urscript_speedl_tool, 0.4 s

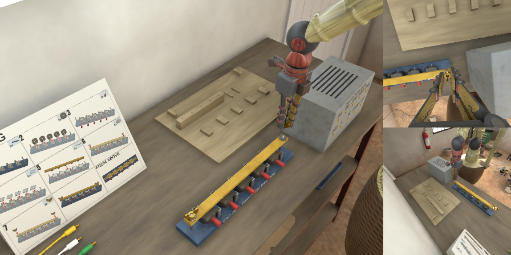R 275 757 859, -1 100 1, 78 0 62, 15. Base. Camera 1740, 0 67 74, 100 0 0

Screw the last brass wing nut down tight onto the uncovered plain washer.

speedl(in_tool([-0.017, -0.009, 0.028, -0.01, 0.00, -0.17]), a=5)
rq_move(237)
set_base([0.000, 0.000, 0.000])
